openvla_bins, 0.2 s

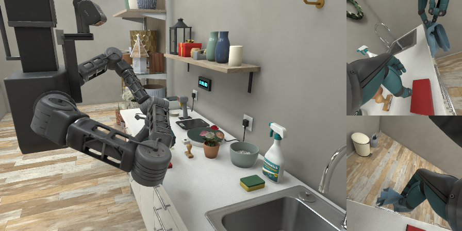R -108 175 1023, 25 90 36, -95 31 -10, 1, tips 14 28 124, 18 43 123, 6 45 63, -10 43 55. L -47 154 1231, 13 97 20, -69 -6 72, 52, tips 15 -13 124, 21 -81 125, 4 -81 126, -13 -81 121. Base. Camera 1571, 0 -94 -33

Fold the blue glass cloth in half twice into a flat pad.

126 131 129 128 128 129 0 128 128 128 128 128 128 128 128 128 128 128 128 128 128 128 128 128 128 139 128 128 128 128 128 128 128 128 128 128 128 128 128 128 128
